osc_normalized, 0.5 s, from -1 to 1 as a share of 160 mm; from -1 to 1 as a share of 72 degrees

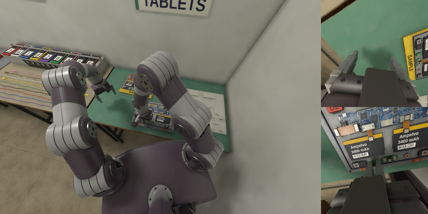R 334 18 35, 0 0 -100, -44 -90 0, 11. L 546 243 87, 1 0 -100, 50 -87 1, 94. Base. Camera 10 -13 715, 51 -11 -85, -21 -98 0

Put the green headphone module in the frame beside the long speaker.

[0.002, -0.002, -0.034, 0.000, 0.000, 0.000, 0.45, 0.000, 0.000, 0.000, 0.000, 0.000, 0.000, -1.00, 0.000, 0.000, 0.000]
